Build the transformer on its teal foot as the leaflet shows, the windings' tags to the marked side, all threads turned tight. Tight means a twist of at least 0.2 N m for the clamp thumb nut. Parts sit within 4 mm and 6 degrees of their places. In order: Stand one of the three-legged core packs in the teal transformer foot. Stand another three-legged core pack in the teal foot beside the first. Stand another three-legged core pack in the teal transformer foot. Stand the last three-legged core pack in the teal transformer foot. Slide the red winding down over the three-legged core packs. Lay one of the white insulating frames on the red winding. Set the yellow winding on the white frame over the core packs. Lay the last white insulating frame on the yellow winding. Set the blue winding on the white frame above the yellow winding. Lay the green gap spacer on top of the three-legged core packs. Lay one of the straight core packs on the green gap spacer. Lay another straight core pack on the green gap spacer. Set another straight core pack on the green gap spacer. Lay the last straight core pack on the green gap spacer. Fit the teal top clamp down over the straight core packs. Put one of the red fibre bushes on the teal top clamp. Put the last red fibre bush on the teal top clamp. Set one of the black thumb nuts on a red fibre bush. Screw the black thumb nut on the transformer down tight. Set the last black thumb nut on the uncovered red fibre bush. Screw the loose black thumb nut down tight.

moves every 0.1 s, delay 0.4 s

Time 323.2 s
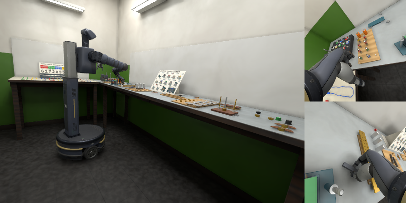C511 R394544753499600500599501510007t515529625i516558626m506545563r490543556l478542551e414483685 L297496805500600500447500415062t515505625i515401626m506456574r490460566l479461560e208464761

Rm500500506r500500504l500500503
Ri500498500m500500502l500500502
Rm500500502r500500502
Ri500499500r500500502
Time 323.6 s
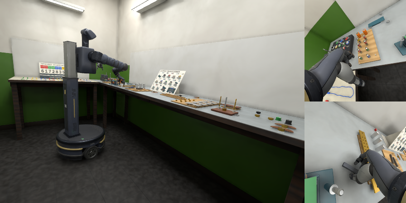C511 R394544753499600500599501510020t515523624i515572625m506543569r490541561l478540556e414483685 L297496805500600500447500415062t515505625i515401626m506456574r490460566l479461560e208464761

Rl501500501
R500499500r500499501
R500493500
R500485500l500499501
R500475500
